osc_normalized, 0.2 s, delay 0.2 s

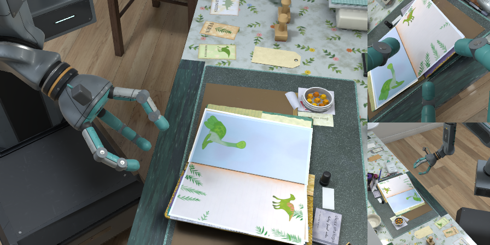R 597 71 132, 76 43 -48, -12 -65 -75, 69, tips 0 -45 147, 36 20 147, -36 20 147. Camera 1019 -128 693, -56 37 -74, 57 82 -2

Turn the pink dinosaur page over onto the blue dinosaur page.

[0.042, 0.010, -0.072, 0.034, 0.098, -0.120, 0.62, 0.000, 0.049, -0.016, -0.006, -0.003, -0.004, 0.011, -0.003, -0.004]
